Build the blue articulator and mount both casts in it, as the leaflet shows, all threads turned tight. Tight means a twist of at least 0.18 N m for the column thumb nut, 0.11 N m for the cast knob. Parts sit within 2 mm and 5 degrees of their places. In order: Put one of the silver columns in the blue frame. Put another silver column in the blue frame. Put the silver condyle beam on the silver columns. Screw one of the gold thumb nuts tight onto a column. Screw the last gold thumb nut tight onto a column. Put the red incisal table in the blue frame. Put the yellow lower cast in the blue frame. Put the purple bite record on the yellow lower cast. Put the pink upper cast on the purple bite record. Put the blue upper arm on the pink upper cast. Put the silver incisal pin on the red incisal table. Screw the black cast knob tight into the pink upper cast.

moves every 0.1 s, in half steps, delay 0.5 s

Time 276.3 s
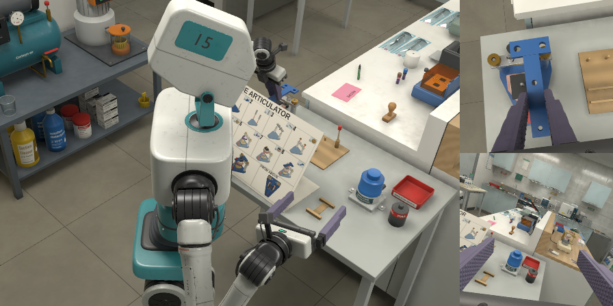C541 R567749493557507582581477445128e502814440 L561813699528591529572499431025e469770686

hold
L500508500
L499514502
L499516502
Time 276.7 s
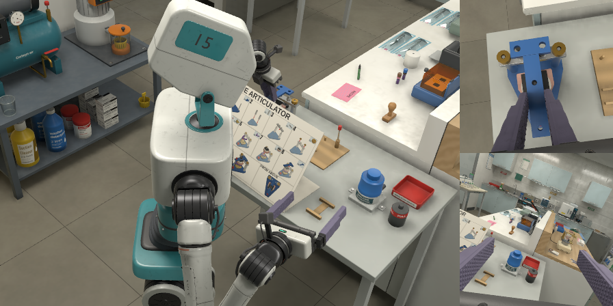C541 R568749493557507582581477445128e502814440 L558817703528591529572500431025e466772685

L502514501
L500514500
L500514500
L500512500
L500512500
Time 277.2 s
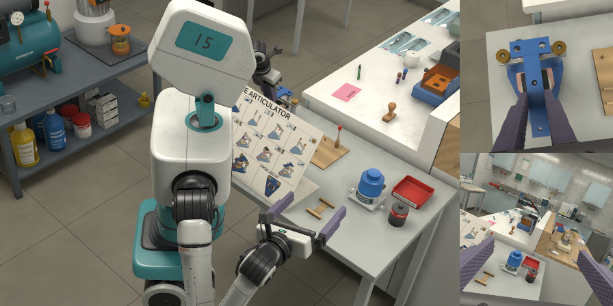C541 R568749493557507582581477445128e502814440 L558819703528591529573500431025e465772684

hold
hold
hold
L500502500500502500510
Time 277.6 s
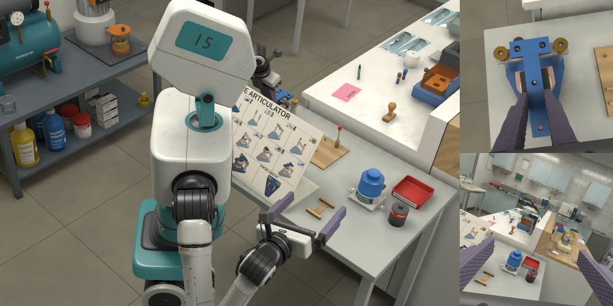C541 R568749493557507582581477445128e502814440 L558822703528591529573500431025e465772684

L500502500500502500507
hold
hold
hold
hold
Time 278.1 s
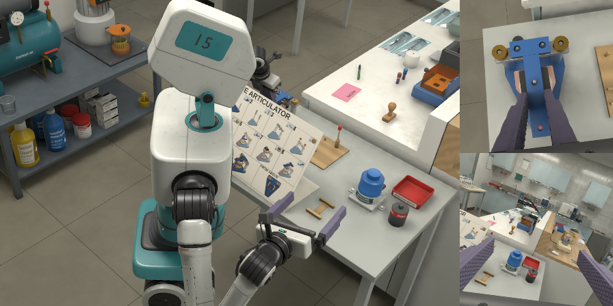C541 R567749493557507582581477445128e502814440 L558824703528591529573500431025e464772684

hold
hold
L507484498496494499500
L517466493491486497500
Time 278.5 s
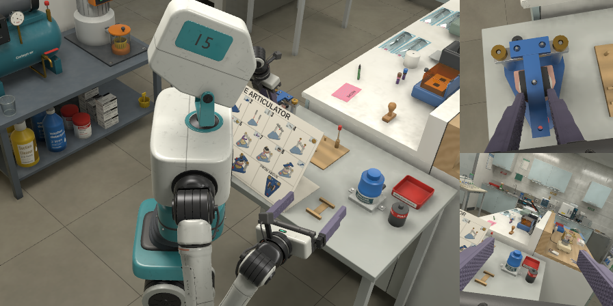C541 R568749493557507582581477445128e502814440 L558824703528591529572500431032e464772684

L539462486481470493500e549488517
L556466480472454490500e567480522
L568466475468444489500
L571464472466440488500
L573464469467438490500
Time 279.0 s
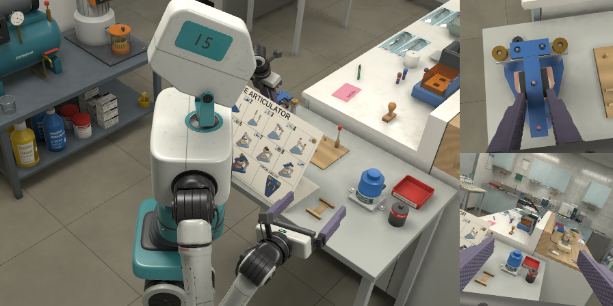C541 R567749493557507582581477445128e502814440 L559822703528592528574498433032e465772684

L573466469469436493500
L573474467469436493500
L572482464470436494500
L571492462470434496500
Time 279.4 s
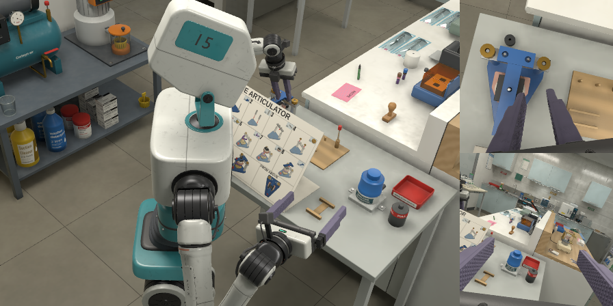C541 R568749493557507582581477445128e502814440 L572814698527595518592481465032e478767689

L574500460472434496500e564458487
L574508459473434497500e566462483
L573510456473434497500
L572516453473434499500
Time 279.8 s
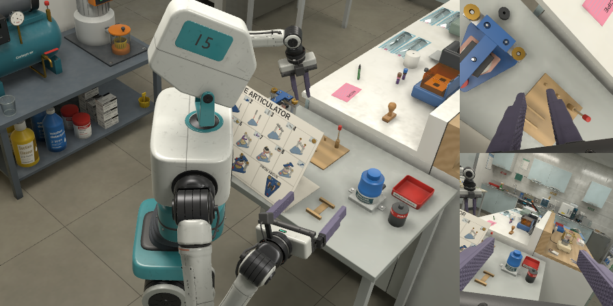C541 R568749493557507582580477445128e502814440 L588807691526596508595473517032e495756690

L574516454473434497500
L566524458475442498500
L553532464479452499500
L534536476487470500500
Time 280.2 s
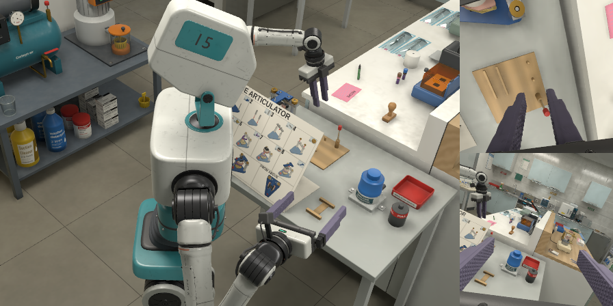C541 R567749493558507582580477445128e502814440 L604808682525597500573481566032e510747687

L514536490496486499500
L503522499
hold
L500500500
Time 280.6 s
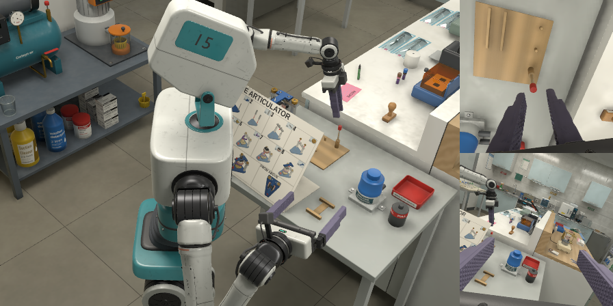C541 R568749493557507582581477445128e502814440 L619813672527596493535496593032e524745682

hold
L500504500498500499500
L497518503
L496532505
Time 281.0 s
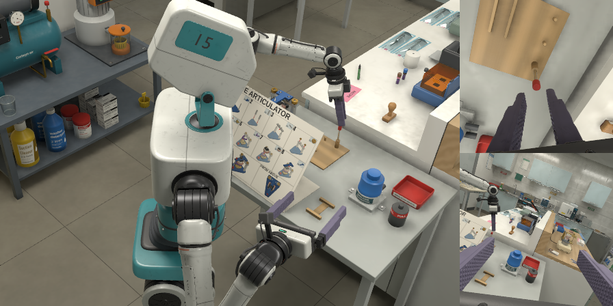C541 R567749493557507582581477445128e502814440 L622818670528596493525500597032e528746680

L497536503e502508501
L499532502e503502499
L500518500
L500506500
hold
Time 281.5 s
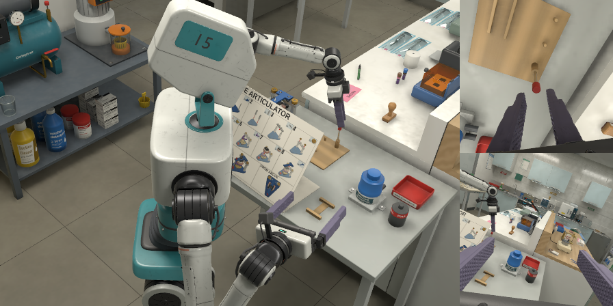C541 R567749493557507582581477445128e502814440 L621821670529596492525500597032e528747680

hold
hold
hold
L500500500500500500468
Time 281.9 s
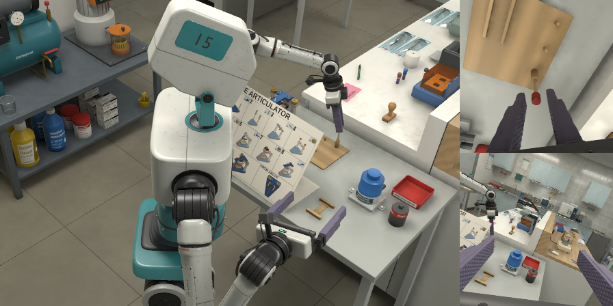C541 R568749493557507582581477445128e501814440 L621827670528596492525500597032e528748680

hold
hold
hold
hold
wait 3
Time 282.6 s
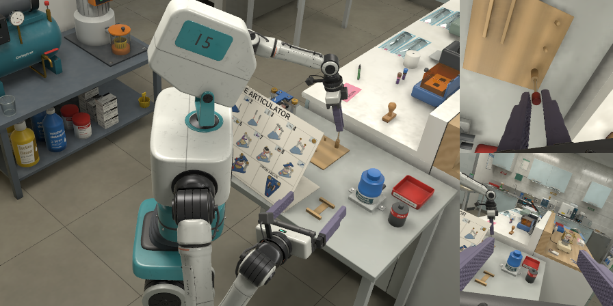C541 R567749493557507582581477445128e501814440 L621827670529596492525500597013e528748680

L500490500
L500482500
L500476500
L500476500
L500478500
L498478499
L497478501500502500500
L492478504
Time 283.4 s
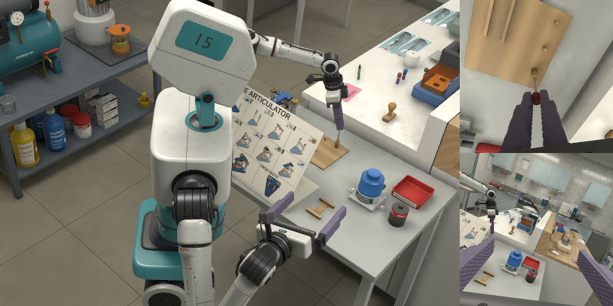C541 R568749493557507582581477445128e501814440 L621825670528596492525500597012e528748680

L475474510497506501500
L453468517497510503500
L433462527497514503500
L420454533495518502500
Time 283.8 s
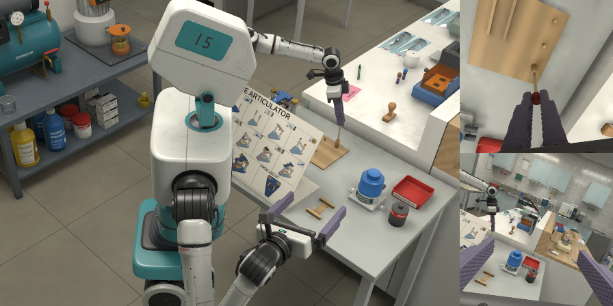C541 R568749493557507582581477445128e501814440 L621820670529596492525500597012e527747681

L411450536495520502500
L406452537497520501500
L404454536499520502500
L402458535499518502500
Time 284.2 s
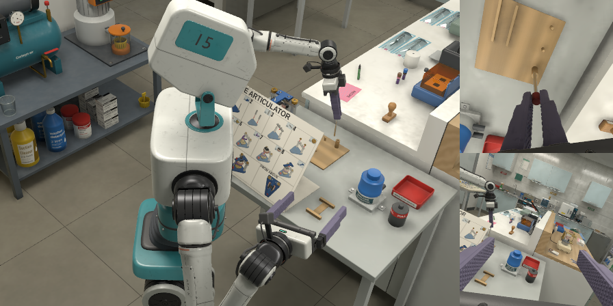C541 R568749493557507582581477445128e501814440 L617815672528596491529501596012e522746683

L401462535502518501500
L399464534504518499500
L398466531504516499500e442544496
L396474529504514501500e449548495
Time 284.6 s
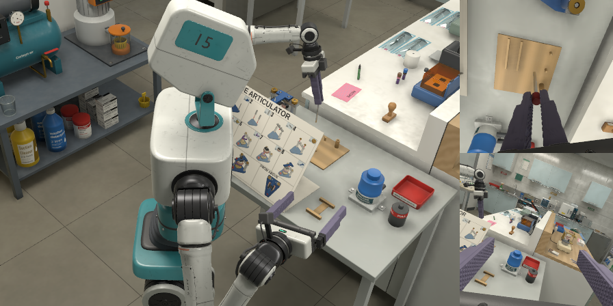C541 R568749493557507582581477445128e502814440 L597803680525595484543504590012e505750689

L402488525504514501500
L414502520504512501500
L442520513e455516490
L472532507501504503500e462500493
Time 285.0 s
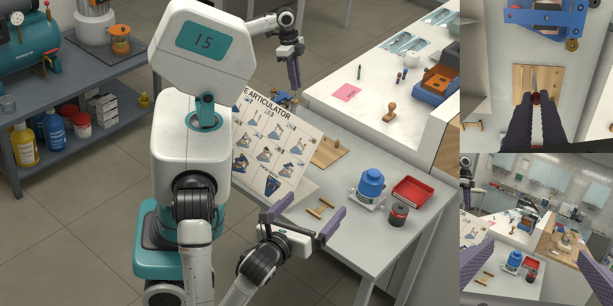C541 R567749493557507582581477445128e502814440 L575795688524595482555502584012e490758690

L490524503
hold
hold
hold
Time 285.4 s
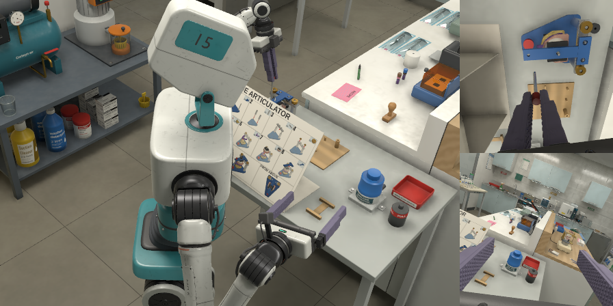C541 R567749493557507582581477445128e502814440 L554791694523596483563499578012e478768689

hold
L502508501
L502516501
L502518501501500503500e490492499
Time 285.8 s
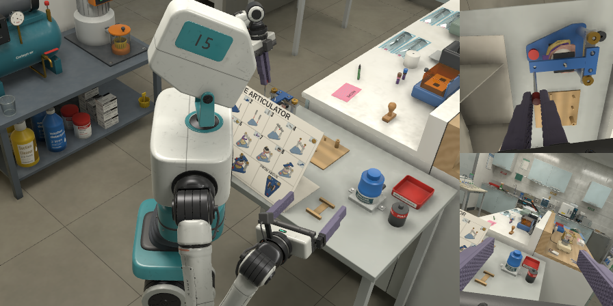C541 R567749493557507582581477445128e502814440 L551796695522596483564499577012e473768688

L502518501
L502516501
L502516501
L500516500
L500514500
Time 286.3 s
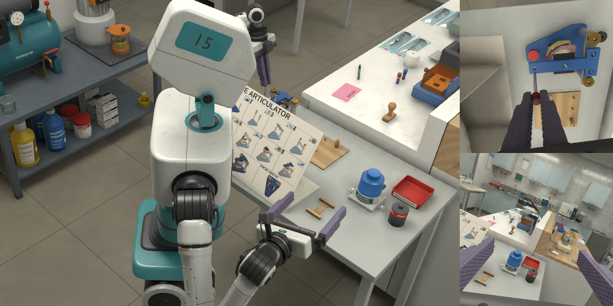C541 R568749493557507582581477445128e502814440 L551798695522596483564499577012e473769687

hold
hold
hold
hold
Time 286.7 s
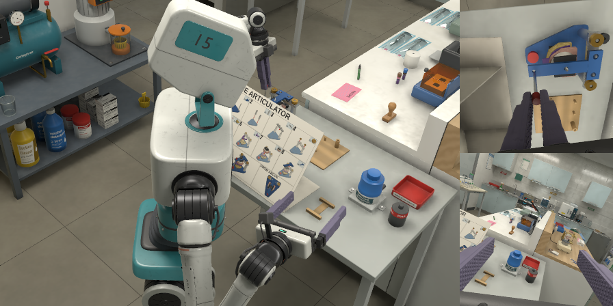C541 R568749493557507582581477445128e502814440 L551802695521596483564500577012e472767687

hold
L500498500
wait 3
L500516500
L500534500
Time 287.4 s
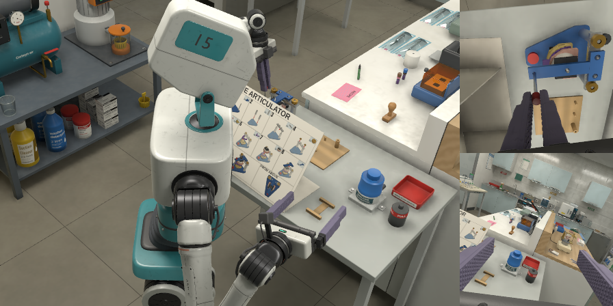C541 R568749493557507582581477445128e502814440 L551803695521596483564500577012e471768687

L500542500
L500542500
L498540499
L498540499
L500538500
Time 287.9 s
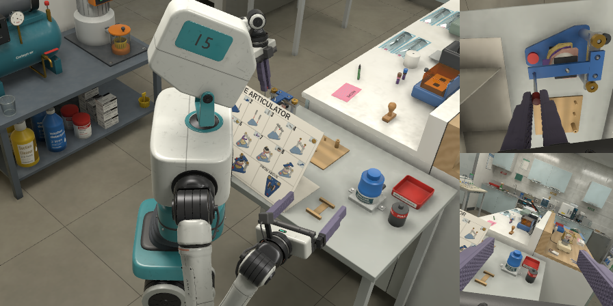C541 R567749493557507582581477445128e502814440 L551804695521596483564500577012e471768687

L499534502e497510497
L499524502
L499516502
L500508500502500501500
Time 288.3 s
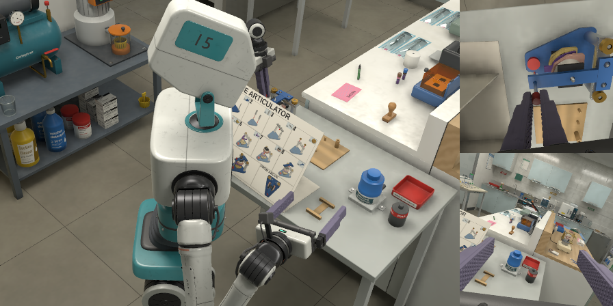C541 R568749493557507582581477445128e502814440 L551813695521596483564500577012e468769686

L500502500
hold
hold
L500498500
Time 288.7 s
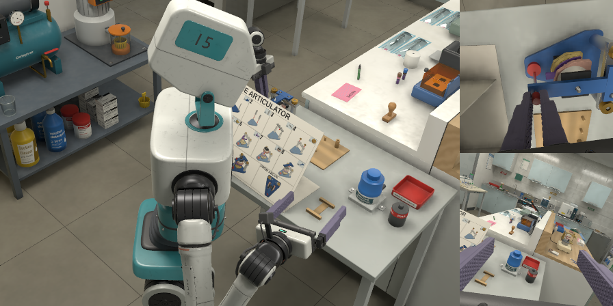C541 R568749493557507582581477445128e502814440 L551820695521596483564500577012e466770685

hold
L498498499
L498498499
hold
L500502500
hold
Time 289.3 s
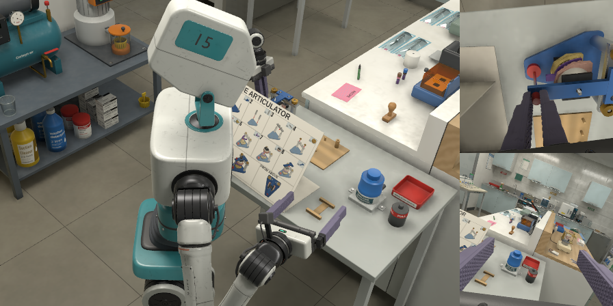C541 R567749493557507582581477445128e501814440 L551822695520597484564499577012e466770685

hold
hold
L500500500500500500528
hold
